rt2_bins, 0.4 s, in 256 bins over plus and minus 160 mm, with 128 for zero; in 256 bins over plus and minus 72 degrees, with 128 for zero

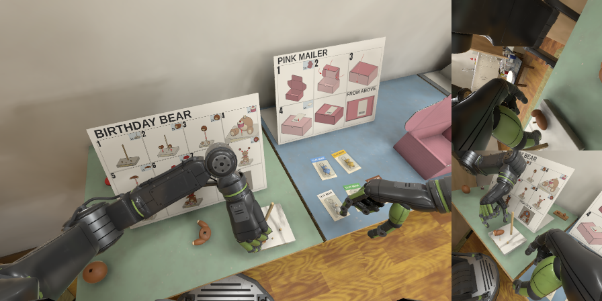R 255 -294 152, -30 32 -90, 71 70 1, 32, tips 15 14 124, 15 79 125, 6 44 75, -10 40 66, -21 39 60. L 256 -75 70, 4 -46 -89, 100 8 0, 35, tips 15 -12 124, 15 -81 125, 6 -44 74, -10 -40 66, -21 -39 59. Base. Head 0 53. Camera 95 -2 628, 60 0 -80, 0 -100 0

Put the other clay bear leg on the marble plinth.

0 128 128 128 128 128 128 171 128 128 128 128 128 128 128 128 128 128 128 128 128 128 128 128 128 129 128 128 128 162 128 128 128 128 128 128 128 128 128 128 128 128 128 128 128 128 128 128 128 128
